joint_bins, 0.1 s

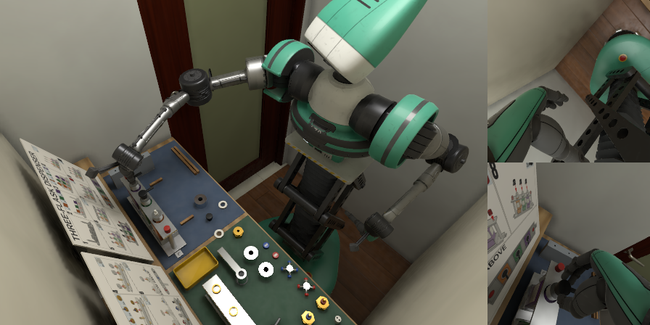R joints 83 39 -85 62 53 -108 122, 565 -390 1040, 0 -1 -100, -23 -97 1, 23, tips 15 27 124, 25 65 125, 7 64 125, -10 43 56, -22 42 51. L joints -57 17 9 136 -149 103 -89, 26 209 834, -37 -74 -56, 25 -66 71, 96, tips 15 12 123, 21 -106 124, 4 -106 125, -13 -107 122, -28 -104 102. Torso joints 367. Base. Camera 725 335 1846, -45 -48 -76, -72 69 0

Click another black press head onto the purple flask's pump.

130 128 129 129 128 126 128 61 128 127 128 128 129 128 128 129 128 128 128 128 128 128 128 128 128 128 128 128 128 128 255 128 128 128 128 128 128 128 128 128 128 128 128 128 128 128 128 128 128 128
